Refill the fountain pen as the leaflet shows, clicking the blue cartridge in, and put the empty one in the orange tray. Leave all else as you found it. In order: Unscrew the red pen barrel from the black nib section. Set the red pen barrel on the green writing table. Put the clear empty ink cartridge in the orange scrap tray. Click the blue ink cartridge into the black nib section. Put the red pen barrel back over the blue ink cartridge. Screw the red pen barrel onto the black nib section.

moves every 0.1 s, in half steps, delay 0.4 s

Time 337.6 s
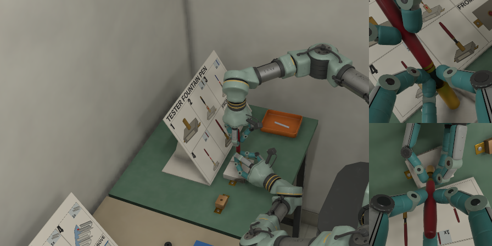C542 R517801560500600500403500477009t500487645i511506645m489506645e586738576 L517819558438500579579500562004t500516645i506495644m496496642e525798450

R501496496500476500500t500499500i500501500m500501500
R501498496500440500500t500498500i502501500m498501500
R503498497500402500500t500497499i503502499m497502499
R501498499500374500500t500497500i503501500m497502500
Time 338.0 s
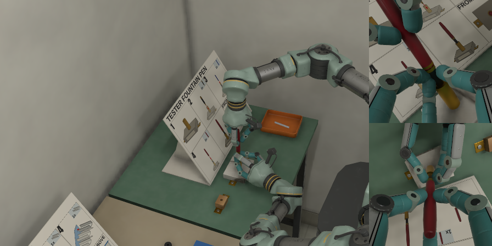C542 R517801560500600500402500479010t500486646i511506645m489506645e586738576 L517819558438501579579500562004t500516645i506495644m496496642e525798450

R501498499500362500500
R500496497500358500500t500498500i502501500m498502500
R501496496500356500500t500498501i502502501m498502501
R501496496501356501500t500498501i502502501m498502501
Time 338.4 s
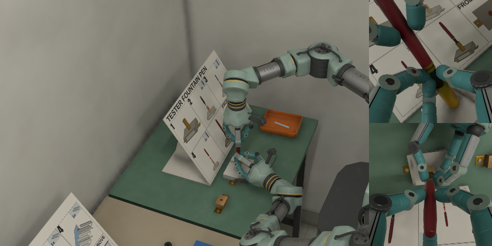C542 R517801560500600499416500446016t500484646i514508645m486507645e585737576 L517819558438500579579500562004t500516645i505495644m496496642e525798450

R503496497501356501500t500498501i502502501m498501501
R501496499500356500500
R501498499500354500500
R500498497500354500500
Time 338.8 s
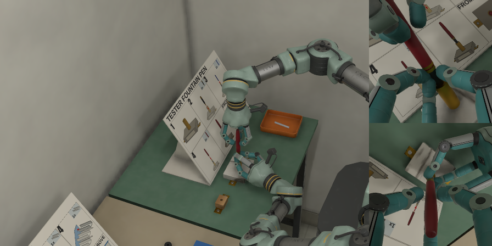C542 R517801560500600499479499402022t500481646i516509646m484509646e585734576 L517819558438500579579500562004t500516645i505495644m496496642e525798450

R500498497500354500500i501500500
R501496496500356500500
R503496497500356500500
R503496497500356500500
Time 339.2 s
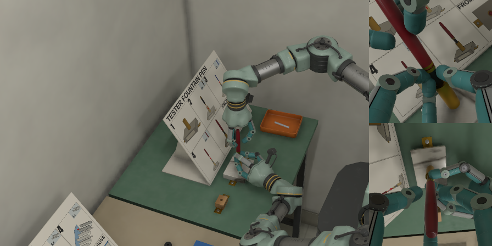C542 R517801560500600500555500417025t500480647i518510646m482510647e585731575 L517819558438500579579500562004t500516645i505495644m496496642e525798450

R503498497500354500500
R501498496500354500500
R500496497500356500500
R500496497499356501500
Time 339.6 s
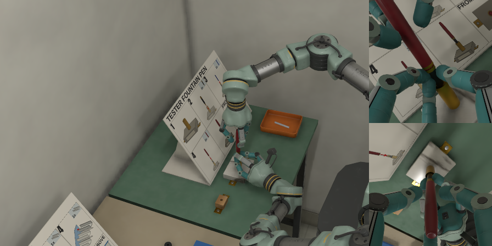C542 R517801560501600500598499482025t500479647i518510646m482510647e584729575 L517819558438500579579500562004t500516645i505495644m496496642e525798450

R501496499499356501500
R503498497500354500500
R503496497500354500500
R501496496500356500500
